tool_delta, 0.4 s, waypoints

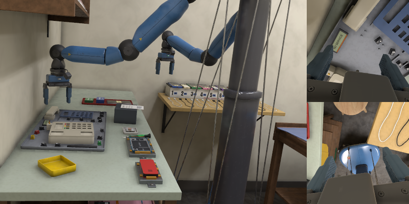R 89 226 2005, 0 100 0, 83 0 56, 94. L -420 338 1445, 1 100 0, 83 -1 56, 94. Base. Camera 441, 2 21 98, 100 -8 0

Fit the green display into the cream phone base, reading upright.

R500500500 L478453529501500500500 B500500500
